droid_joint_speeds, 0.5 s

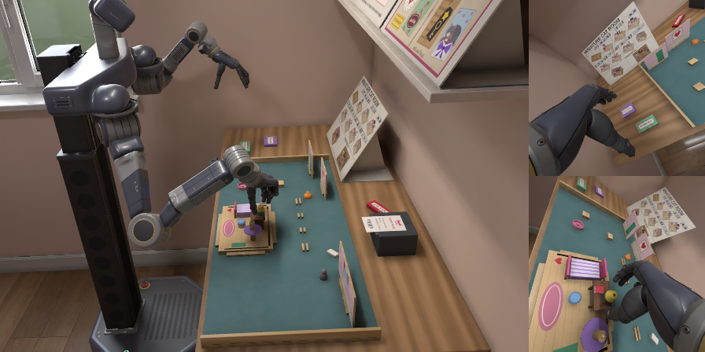R joints 60 43 -58 100 68 -90 -40, 463 -216 908, 2 0 -100, 51 86 1, 52, tips 15 13 125, 23 80 125, 6 80 126, -10 41 65, -22 40 58. L joints 91 77 -49 119 83 -98 19, 367 368 1091, 0 0 -100, -100 0 0, 96, tips 15 12 123, 21 -106 124, 4 -106 125, -13 -107 122, -28 -104 102. Torso joints 561. Base. Camera 479 -1437 1697, 0 87 -49, 100 -2 -4

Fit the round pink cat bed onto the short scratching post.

[-0.14, 0.04, -0.04, 0.18, -0.04, 0.00, 0.31, 0.46, 0.000, 0.000, 0.000, 0.000, 0.000, 0.000, 0.000, 0.000, 0.000, 0.000, 0.000, 0.002, 0.002, -0.002, 0.001, 0.00, 0.01, 0.01, -0.01, 0.01, 0.00, 0.00, 0.00, 0.000, 0.000, 0.000, 0.000, 0.000, 0.000, 0.000, 0.000, 0.000, 0.000, 0.000, 0.000, 0.000, 0.000, 0.000, -0.003, 0.000, 0.000, 0.000]
